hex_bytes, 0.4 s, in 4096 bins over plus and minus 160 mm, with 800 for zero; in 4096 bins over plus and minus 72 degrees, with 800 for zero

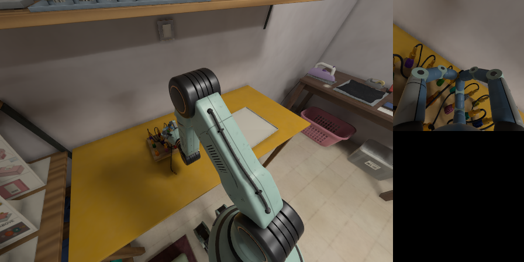R -163 556 527, -53 10 84, 83 -14 54, 4, tips 0 -12 131, 7 7 132, -5 6 132. Base. Head -34 49. Camera 713, 0 75 66, 100 0 0

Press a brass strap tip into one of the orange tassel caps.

6927DB81E7F685E81DFFF800800800800800800800800800800800800800800
